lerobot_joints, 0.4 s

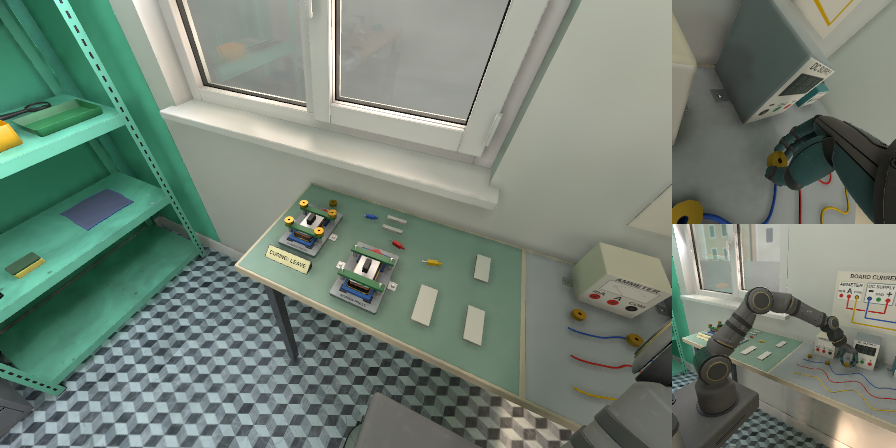R joints 21 35 -20 84 -16 33 46, 490 -364 40, 1 0 -100, 35 -94 0, 19, tips 13 23 104, 18 54 105, 3 54 105. Torso joints 440. Base. Head 26 45. Camera 13 193 593, 63 31 -71, 44 -90 0
{"j1.pos": 20.5, "j2.pos": 35.0, "j3.pos": -20.5, "j4.pos": 83.5, "j5.pos": -15.9, "j6.pos": 32.8, "j7.pos": 46.3, "grip.pos": 23, "thumb_x.pos": 12.9, "thumb_y.pos": 22.7, "thumb_z.pos": 104.2, "index_x.pos": 18.1, "index_y.pos": 54.1, "index_z.pos": 105.2, "middle_x.pos": 2.8, "middle_y.pos": 54.0, "middle_z.pos": 105.3, "t1.pos": 440.3, "forward.pos": 0.0, "left.pos": 0.0, "turn_left.pos": 0.0, "pan.pos": 26.3, "tilt.pos": 45.5}

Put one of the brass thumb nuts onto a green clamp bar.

{"j1.pos": 38.8, "j2.pos": 15.6, "j3.pos": 6.2, "j4.pos": 105.5, "j5.pos": 0.5, "j6.pos": 22.0, "j7.pos": -2.7, "grip.pos": 5, "thumb_x.pos": 13.7, "thumb_y.pos": 33.7, "thumb_z.pos": 101.5, "index_x.pos": 17.3, "index_y.pos": 47.1, "index_z.pos": 103.3, "middle_x.pos": 3.1, "middle_y.pos": 49.5, "middle_z.pos": 103.8, "t1.pos": 440.3, "forward.pos": 0.0, "left.pos": 0.0, "turn_left.pos": 0.0, "pan.pos": 26.2, "tilt.pos": 45.5}
